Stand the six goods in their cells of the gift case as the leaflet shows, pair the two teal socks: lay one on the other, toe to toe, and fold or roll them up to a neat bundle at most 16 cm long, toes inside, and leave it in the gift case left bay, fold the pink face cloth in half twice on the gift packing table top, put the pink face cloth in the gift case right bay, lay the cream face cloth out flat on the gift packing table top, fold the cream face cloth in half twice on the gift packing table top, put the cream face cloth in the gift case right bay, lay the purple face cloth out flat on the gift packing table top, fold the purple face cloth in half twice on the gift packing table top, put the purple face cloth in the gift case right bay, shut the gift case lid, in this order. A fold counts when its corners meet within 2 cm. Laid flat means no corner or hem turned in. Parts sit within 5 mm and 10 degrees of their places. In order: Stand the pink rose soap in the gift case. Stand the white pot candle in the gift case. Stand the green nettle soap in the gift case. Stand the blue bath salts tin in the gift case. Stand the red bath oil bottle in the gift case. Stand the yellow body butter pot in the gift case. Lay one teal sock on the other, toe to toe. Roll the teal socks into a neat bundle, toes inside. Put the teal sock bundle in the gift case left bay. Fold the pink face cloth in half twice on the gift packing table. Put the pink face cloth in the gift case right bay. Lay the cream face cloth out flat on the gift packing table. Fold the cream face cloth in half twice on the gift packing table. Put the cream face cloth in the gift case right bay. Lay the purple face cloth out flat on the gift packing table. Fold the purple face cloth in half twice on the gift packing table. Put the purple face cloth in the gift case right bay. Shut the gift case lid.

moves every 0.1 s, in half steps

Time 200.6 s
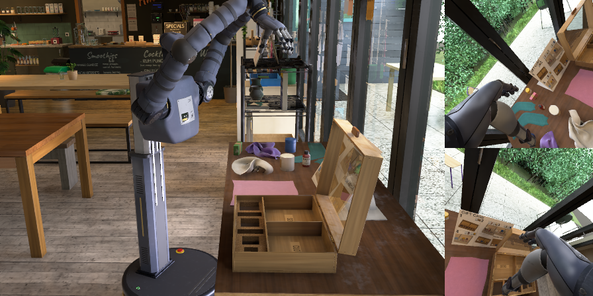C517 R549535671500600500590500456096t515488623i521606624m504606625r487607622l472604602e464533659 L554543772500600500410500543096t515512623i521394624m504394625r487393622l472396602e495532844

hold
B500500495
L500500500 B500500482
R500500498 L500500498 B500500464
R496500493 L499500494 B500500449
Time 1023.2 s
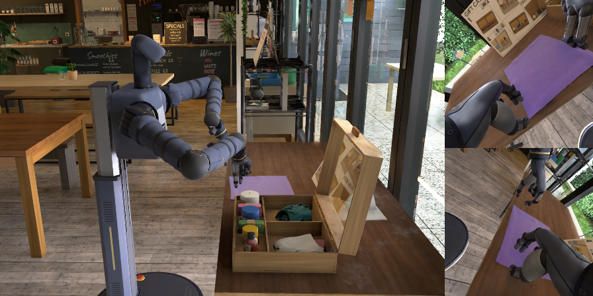C517 R511665669499600494521506598034t515522624i524572625m506572625r490540566l479539559e477613575 L506665727491600501401491510034t515478624i523429625m507429625r490459566l478461560e482587805

R497504503503528497500
R495504503502532498500
R495504503502534498500
R496506501503534497500
R496506501503534497500
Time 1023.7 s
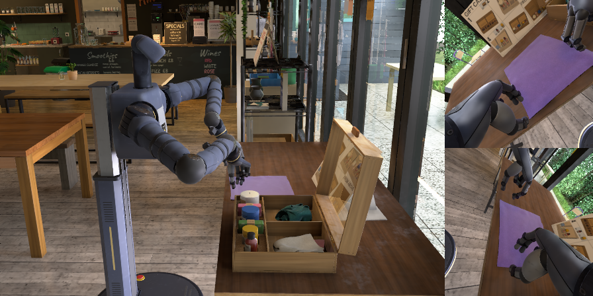C517 R510667669500600497550503587034t515522624i524572625m506572625r490540566l479539559e474615574 L506665727491600501401491510034t515478624i523429625m507429625r490459566l478461560e482587805

R495504503502532498500
R497504505502532498500
R497506503502534498500
R495506503503534497500e502516511
R495504503503534497500
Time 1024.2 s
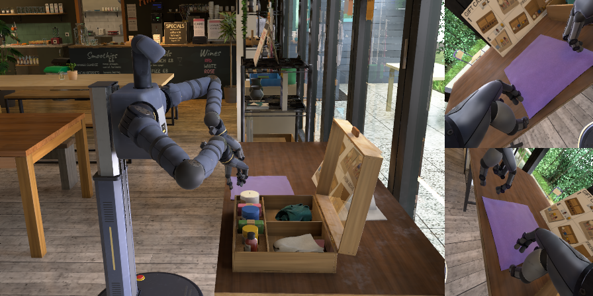C517 R510668670501600499572500569034t515522624i524572625m506572625r490540566l479539559e473620575 L506665727491600501401491510034t515478624i523429625m507429625r490459566l478461560e482587805

R495504503503534497500
R495504503502532498500
R495506503500532498500 L500504500500500498500
R495506505500534498500 L498510498501500496500
R497506503503534497500 L497518495499498494500
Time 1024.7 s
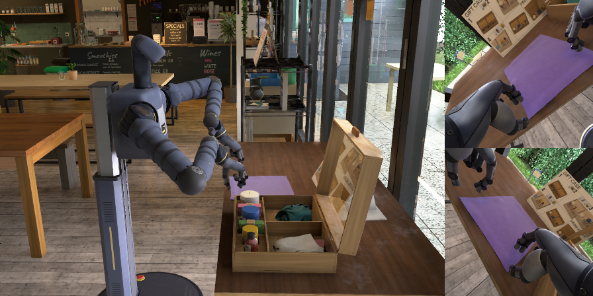C517 R508670671504600500591496540034t515522624i524572625m506572625r490540566l479539559e474628580 L506667726493600501401493510034t515478624i523429625m507429625r490459566l478461560e483588805

R497504503503534497500 L497524495498498491500
R495506503502532498500 L497530493498498489500
R495508503502532498500 L497534493499498487500
R495518503500524498500 L497530495498498489500e512528482
R497528503500516498500e500518516 L497524495500498492500
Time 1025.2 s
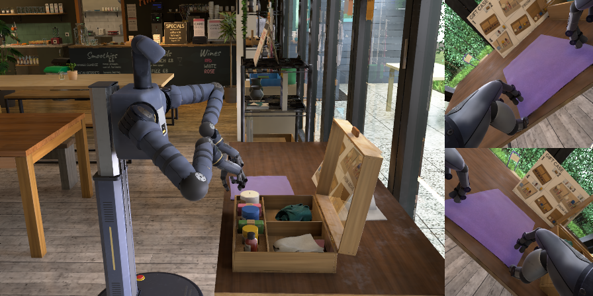C517 R508673672506600501599494514034t515522624i524572625m506572625r490540566l479539559e475636587 L506675725503600499400503508034t515478624i523429625m507429625r490459566l478461560e486595802

R500530500 L499516496499498494500
R500524500 L498510498499498496500
R498514500 L498506500
hold
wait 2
R500502500 L500502500
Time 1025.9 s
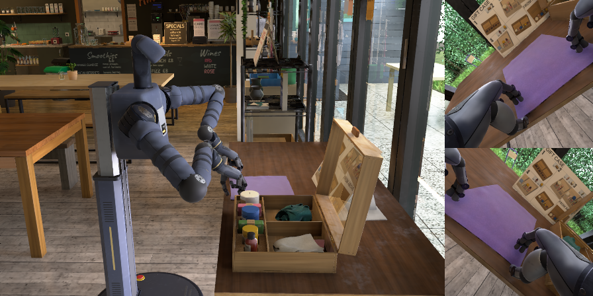C517 R507677672506600501599493512034t515522624i524572625m506572625r490540566l479539559e474637587 L505677724506600499400506507034t515478624i523429625m507429625r490459566l478461560e487598801

R500506500 L500508500
R500512500 L502514500
R500516500 L502514502
R500514500 L502512502
R500508500 L502508502e494516501
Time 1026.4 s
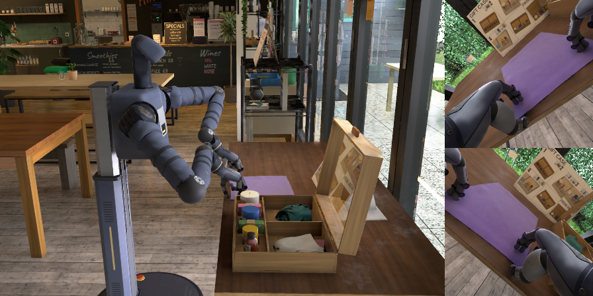C517 R508680672507600501599493512034t515522624i524571625m506572625r490540566l479539559e473638587 L506680725505600499400506507034t515478624i523429625m507429625r490459566l478461560e487600801

L500504500e496512501
Le498506502
R500504500
Lm500499500
Rt500503500i500497500m500496500 L502504500t500496500i500504500m500504500
R502504500t500504500i500496500 L504504501500500498500i500505500
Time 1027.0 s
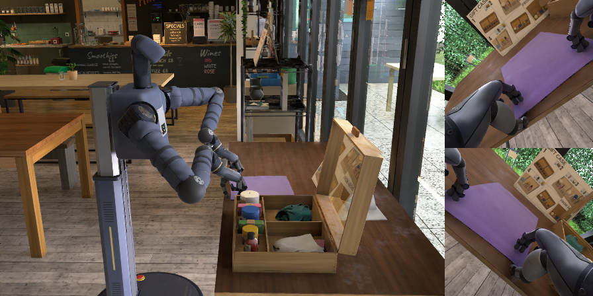C517 R508680672507600501599493512034t515523624i524571625m506571625r490540566l479539559e473638587 L506680725506600499400506507034t515478624i523429625m506429625r490459566l478461560e486601801

R506504499i500496500m500495500 L506502499t500495500
R508504500t500504500i500496500m500495500 L508502500t500495500i500505500m500504500
R508504500t500504500i500496500m500496500 L508502500i500505500m500504500
R508502500t500504500i500496500m500496500 L508502500t500495500i500505500m500504500
R510502500t500505500i500496500m500496500 L508502500502500502500t500495500i500505500m500504501
